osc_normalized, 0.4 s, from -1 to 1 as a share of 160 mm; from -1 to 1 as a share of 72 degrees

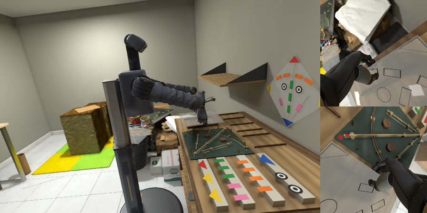R 538 107 905, 9 46 -88, -16 -87 -47, 16, tips 15 33 124, 24 67 125, 6 60 125, -10 41 61, -21 40 56. L 591 390 904, -9 -47 -88, -16 -87 47, 16, tips 15 -33 124, 24 -68 125, 6 -61 125, -10 -41 61, -21 -40 55. Base. Camera 19 -1043 1427, 15 95 -27, 98 -18 -11

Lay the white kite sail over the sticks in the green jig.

[0.002, 0.000, 0.020, 0.000, 0.000, 0.000, 0.97, 0.000, 0.000, 0.000, 0.000, 0.000, 0.000, 0.000, 0.000, 0.000, 0.000, 0.000, 0.000, 0.000, 0.000, 0.000, -0.001, 0.001, 0.019, 0.000, 0.000, 0.000, 0.97, 0.000, 0.000, 0.000, 0.000, 0.000, 0.000, 0.000, 0.000, 0.000, 0.000, 0.000, 0.000, 0.000, 0.000, 0.000, 0.000, 0.000, 0.000]
